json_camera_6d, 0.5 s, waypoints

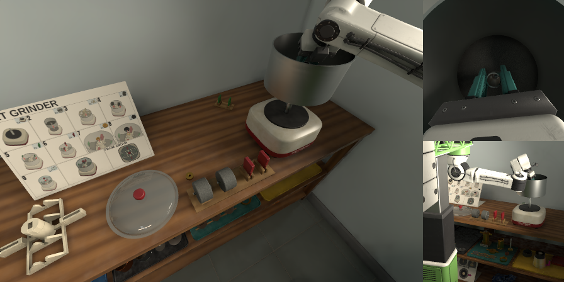R 304 -248 589, 6 22 97, 99 10 -8, 31. Base. Camera 1403, 0 -66 -75
{"arm": {"position": [0.304, -0.248, 0.589], "rotation": [0.115, -0.970, 0.216, 0.992, 0.099, -0.084], "gripper": 0.031}, "base": [0.000, 0.000, 0.000]}

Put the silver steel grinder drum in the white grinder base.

{"arm": {"position": [0.304, -0.227, 0.611], "rotation": [0.115, -0.968, 0.225, 0.992, 0.098, -0.085], "gripper": 0.000}, "base": [0.000, 0.000, 0.000]}
